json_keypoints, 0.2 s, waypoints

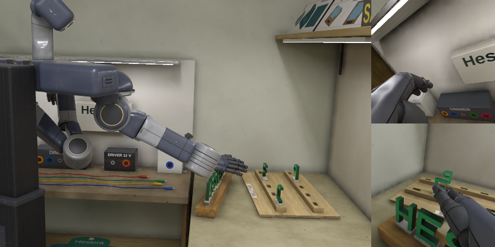R 625 -358 937, 57 4 -82, 44 -86 27, 30, tips 56 104 74, 27 144 96, 4 154 102, -18 145 97, -40 123 85. L 387 229 1182, 34 20 -92, -53 -77 -36, 96, tips 15 12 123, 21 -106 124, 4 -106 125, -13 -107 122, -28 -104 102. Base. Camera -952 -915 1462, 89 41 -19, 42 -91 3
{"right": {"points": [556.3, -362.8, 1035.2, 613.7, -336.6, 930.1, 635.8, -379.3, 943.4], "thumb": [55.8, 103.8, 74.3], "index": [27.0, 143.8, 96.4], "middle": [4.3, 153.7, 101.6], "ring": [-17.6, 145.0, 97.1], "little": [-39.7, 122.8, 84.9]}, "left": {"points": [346.3, 205.5, 1292.3, 356.4, 184.3, 1161.1, 417.4, 273.8, 1202.6], "thumb": [15.0, 12.0, 123.1], "index": [21.1, -105.6, 124.2], "middle": [4.0, -106.2, 125.3], "ring": [-12.6, -106.9, 121.5], "little": [-28.1, -104.4, 102.2]}, "base": [0.0, 0.0, 0.000]}

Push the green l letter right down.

{"right": {"points": [553.5, -363.3, 1013.2, 611.8, -336.7, 908.8, 633.5, -379.0, 921.8], "thumb": [56.0, 103.4, 74.7], "index": [27.2, 143.2, 96.7], "middle": [4.4, 153.0, 102.0], "ring": [-17.5, 145.2, 97.0], "little": [-39.7, 122.5, 85.1]}, "left": {"points": [346.2, 205.5, 1292.3, 356.1, 184.5, 1161.1, 417.2, 273.9, 1202.6]}, "base": [-0.1, 0.1, 0.000]}
